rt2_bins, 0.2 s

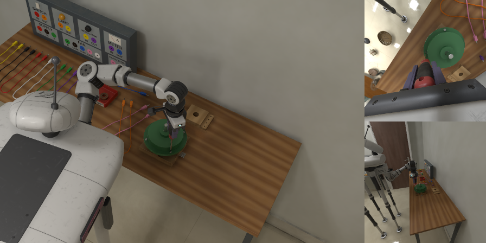R 534 -263 217, 1 0 -100, 74 67 0, 33. Base. Camera -461 -525 1569, 61 14 -78, 32 -94 8

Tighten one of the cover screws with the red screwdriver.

0 128 128 128 128 127 38 252 128 128 128
